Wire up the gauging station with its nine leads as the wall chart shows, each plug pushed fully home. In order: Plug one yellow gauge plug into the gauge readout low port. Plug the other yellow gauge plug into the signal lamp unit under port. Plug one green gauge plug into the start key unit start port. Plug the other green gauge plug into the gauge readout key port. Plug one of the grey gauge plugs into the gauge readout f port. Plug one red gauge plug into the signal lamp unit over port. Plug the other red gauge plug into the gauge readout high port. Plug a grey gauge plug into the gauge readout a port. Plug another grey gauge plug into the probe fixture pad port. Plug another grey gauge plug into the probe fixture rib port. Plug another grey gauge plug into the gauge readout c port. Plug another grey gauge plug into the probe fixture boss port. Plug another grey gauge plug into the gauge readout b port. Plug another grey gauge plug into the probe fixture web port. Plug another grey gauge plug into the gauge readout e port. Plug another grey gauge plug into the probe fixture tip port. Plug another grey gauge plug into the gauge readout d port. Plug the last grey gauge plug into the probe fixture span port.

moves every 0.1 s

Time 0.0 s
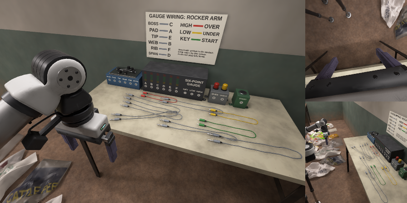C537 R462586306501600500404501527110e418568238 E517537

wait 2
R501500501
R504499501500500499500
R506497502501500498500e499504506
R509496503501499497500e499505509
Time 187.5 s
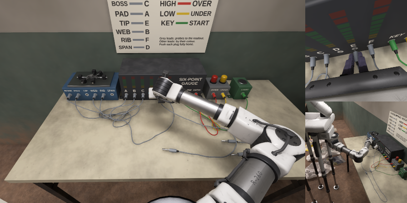C544 R511628392499577564600500501012e581585298 E520544

R500502516
R500502511
R500501509
R500501510
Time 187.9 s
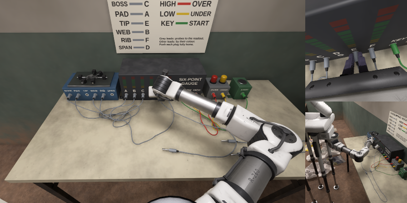C544 R511628395499577564600500501012e579585300 E520544

R500501508
R500501504
R500500501
hold
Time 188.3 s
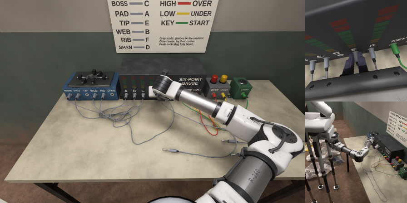C544 R511628394499577564600500501012e580585299 E520544

hold
R500500500500500500500
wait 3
R500500500500500500510
hold
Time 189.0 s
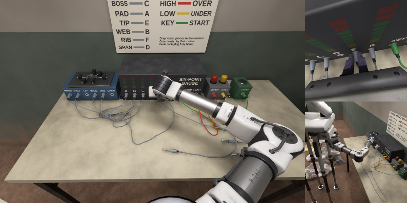C544 R511628394499577564600500501012e580585299 E520544

hold
hold
R500499499
R500492491501498500500
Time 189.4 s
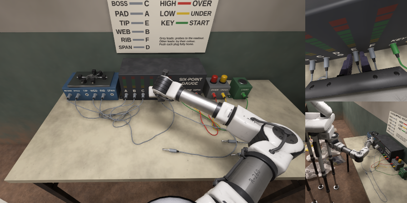C544 R511628394499577564600500501022e580585299 E520544

R501484481501495500500
R504482470501490500500
R507486463500484500500
R510491460500481500500
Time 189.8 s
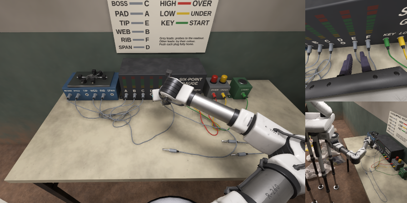C544 R512621383490575565599500515022e587583288 E520544

R511495459500480500500
R511499458499480500500
R512501458499481500500
R513502458499481500500
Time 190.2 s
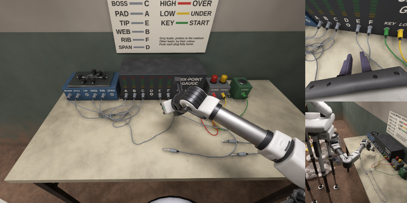C544 R518620364471575559590500544022e595583267 E520544

R514502458499480500500
R514502458499480500500
R513501458500480500500
R513501458500480501500
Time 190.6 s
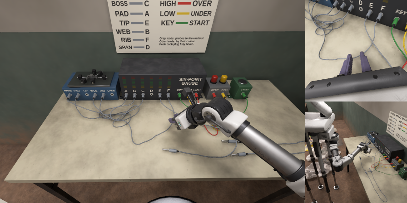C544 R524620347456575550574499567022e598586246 E520544

R513501458499480501500e495519459
R513501458499480501500
R513502458499480500500
R512504458499480500500
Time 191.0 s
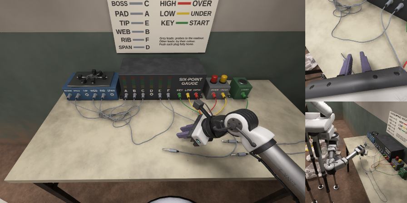C544 R529620329444575536553499585022e596593229 E520544

R511506460499481501500
R506511469499484501500
R500514481499488500500
R497512491499493500500
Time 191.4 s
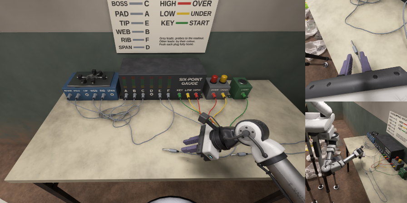C544 R531625318438574524534499594022e593598220 E520544

hold
hold
hold
R493504502500495500500
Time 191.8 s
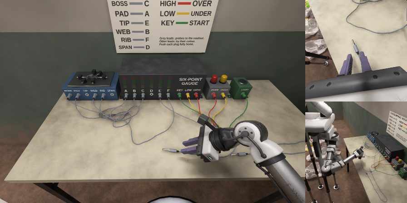C544 R530625318437574523533499594022e593599220 E520544

R486509505500490500500
R482513507499486500500
R483514507499486500500
R487516505500491500500
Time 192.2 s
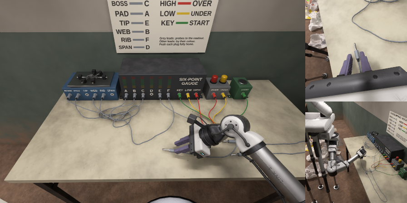C544 R523631321434574510515500599022e595601231 E520544

R492518502500496500500
R497515501
R500510500
R501505500
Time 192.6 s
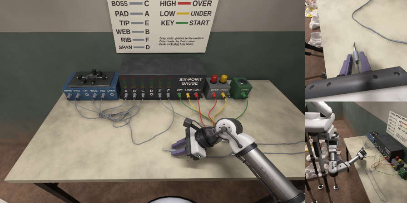C544 R522636321434574509513500599022e594603233 E520544

hold
hold
R500500500500500500478
hold
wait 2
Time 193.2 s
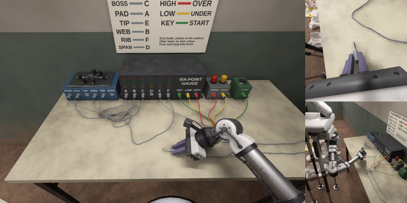C544 R522636321434574509513500599012e594604233 E520544

hold
hold
R498492501500502500500
R495477503500505500500
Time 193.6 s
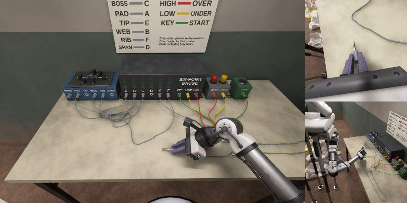C544 R521634321434574510515500599012e594603233 E520544

R486469508500510500500
R472470515501514500500
R460479521501516500500
R454489526501517500500
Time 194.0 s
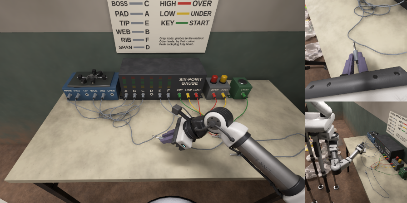C544 R512624327437575521532500595012e597596241 E520544

R452496528501518501500
R452499528501517501500e498485556
R452499527501517501500e493486562
R452499527501517500500e488489567
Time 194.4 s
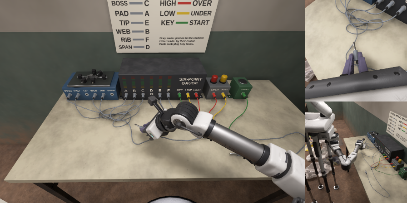C544 R489622339445575537556501583012e596588263 E520544

R452499525501517500500e480495570
R451500523502517500500
R450500522502517500500
R450499522501518501500
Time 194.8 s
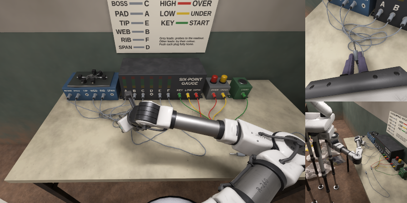C544 R469623348455575549574500567012e584587293 E520544

R450499522501518501500
R451500522501518500500
R451500522501518500500e434495556
R451499523501518500500
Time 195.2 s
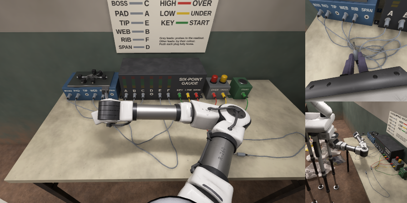C544 R448623357469575559589500546012e559587319 E520544

R452499523501517500500
R452499523501517500500
R453499524501517500500
R453500525501517500500
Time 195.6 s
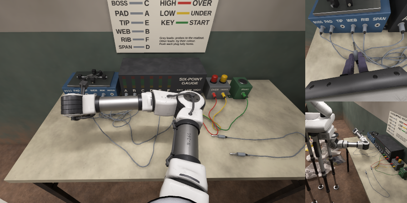C544 R428623366484575565597500524012e530586332 E520544

R456503527500517501500
R461508530500516501500
R472512529501513500500
R485514524501508500500
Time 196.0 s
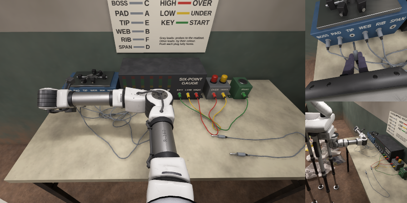C544 R415626376497575566600500504012e506586335 E520544

R496511516
R501506508
hold
hold
hold
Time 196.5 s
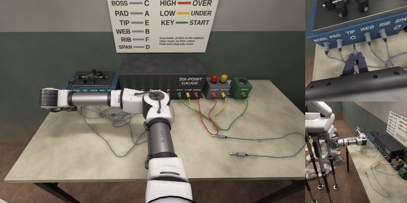C544 R413629380499575567600500502012e503587335 E520544

R500500503499501500500
R500500507498501500500
R499499508
R499499508499500500500
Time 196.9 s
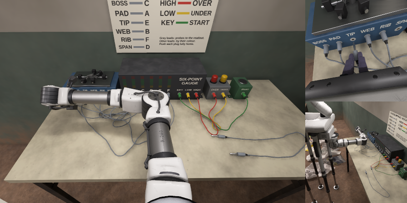C544 R413629382499576565600500501012e503587335 E520544

R500499508499501500500
R500500510
R500500511
R500500513
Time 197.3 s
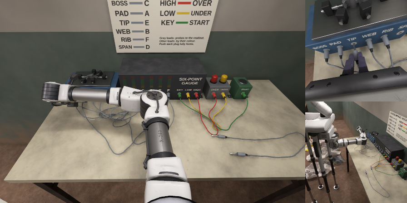C544 R413629386500576564600500500012e501587335 E520544

R500500513
R500500515
R500501515
R501502519
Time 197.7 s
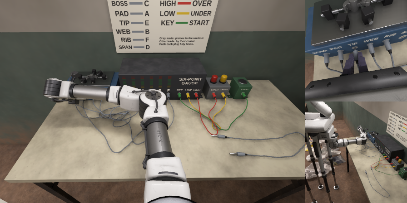C544 R413629390500578563600500500012e500587335 E520544

R501502517
R500502512502500500500
R500502510
R500502511
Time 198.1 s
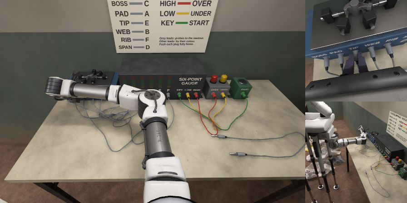C544 R413629392500578563600499500012e499586335 E520544

R501501507
R501501503
hold
hold
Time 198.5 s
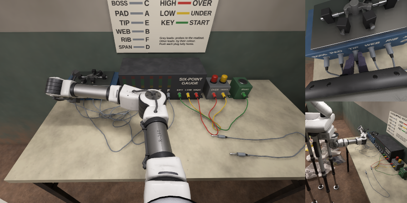C544 R413629392500577563600500501012e500586335 E520544

R500500500500500500500
hold
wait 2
R500500500500500500510
hold
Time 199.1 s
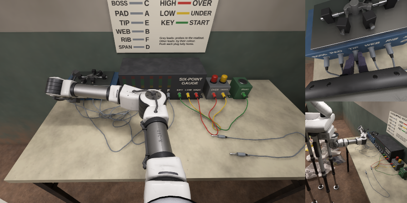C544 R413629392499577563600500501012e500586335 E520544

hold
hold
R500499499
R503492492502499500500
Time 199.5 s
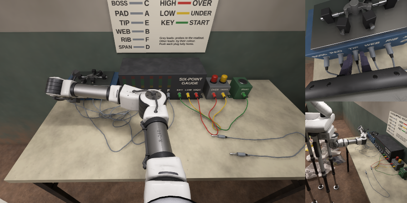C544 R413629392499577563600500501022e500586335 E520544

R508482482502498500500
R522480475501495500500
R537484474500492500500
R549492478499490499500
